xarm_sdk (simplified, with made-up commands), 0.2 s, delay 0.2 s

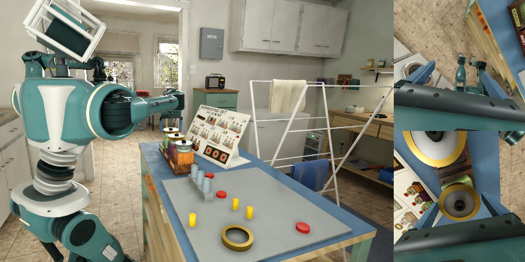R 596 -47 139, 0 0 -100, -73 68 0, 100. L 352 221 288, 0 0 -100, 0 -100 0, 110. Base. Camera -436 -784 469, 85 46 -25, 49 -87 3
right.set_servo_cartesian([595.8, -47.2, 139.5, -179.9, -0.3, -133.2])
right.set_gripper_position(775)
left.set_servo_cartesian([352.2, 221.2, 287.8, 180.0, 0.0, 0.0])
left.set_gripper_position(850)
base.move(0.0, 0.0, 0.0)

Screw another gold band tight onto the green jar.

right.set_servo_cartesian([595.8, -47.2, 139.5, -179.9, -0.3, -98.9])
